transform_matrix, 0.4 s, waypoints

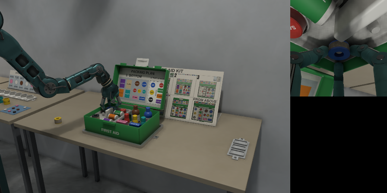R 435 385 886, -12 37 -92, -97 16 19, 35, tips 0 -28 153, 26 15 155, -17 10 153. Base. Camera 680 -907 1391, -3 94 -33, 100 3 -3
matrix: -0.217 -0.969 -0.117 0.435 -0.915 0.160 0.371 0.385 -0.340 0.188 -0.921 0.886; gripper: 0.035; thumb: 0.000 -0.028 0.153; index: 0.026 0.015 0.155; middle: -0.017 0.010 0.153
base: 0.000 0.000 0.000

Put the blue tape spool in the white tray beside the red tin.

matrix: -0.217 -0.969 -0.116 0.435 -0.915 0.160 0.371 0.385 -0.341 0.186 -0.921 0.883; gripper: 0.033; thumb: 0.000 -0.030 0.152; index: 0.027 0.015 0.154
